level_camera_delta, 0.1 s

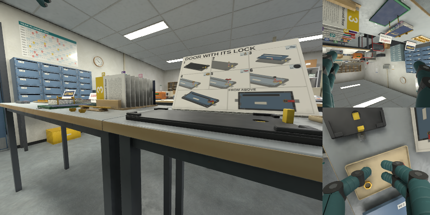R 294 -67 144, 6 95 31, 64 -27 71, 16, tips 0 -17 146, 12 16 147, -12 16 147. L -403 -278 338, -9 50 86, -100 -8 -6, 126, tips 0 75 145, 12 -74 147, -12 -74 147. Base. Camera 57, 0 9 100, 100 0 0

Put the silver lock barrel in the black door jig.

R511506495489470494501t500500500i500500500m500500500 L500500500 B500500500
